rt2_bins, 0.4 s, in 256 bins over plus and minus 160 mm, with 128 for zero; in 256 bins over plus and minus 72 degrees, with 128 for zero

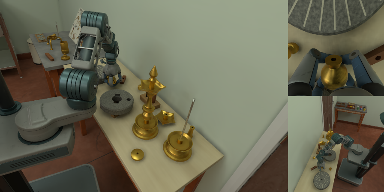R 456 376 21, 1 -3 -100, 93 -37 2, 5, tips 0 -12 150, 7 0 149, 0 12 149, -13 0 148. Base. Camera 178 -577 698, 38 70 -61, 90 -42 10

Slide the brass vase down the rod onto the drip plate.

0 128 128 147 128 128 128 255 128 131 127 126 128 128 128 127 129 127 128 130 128 128 128
